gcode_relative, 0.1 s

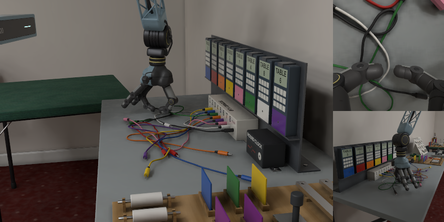R 603 212 18, -4 2 -100, -89 44 5, 16, tips 0 -21 158, 30 125 156, 0 19 160, -30 122 159. Base. Camera 705 -1193 411, -5 96 -27, 100 4 -3

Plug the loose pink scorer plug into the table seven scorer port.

G91 G1 X0.0 Y0.1 Z-4.7 A-0.1 B0.1 C-0.2 S16.2
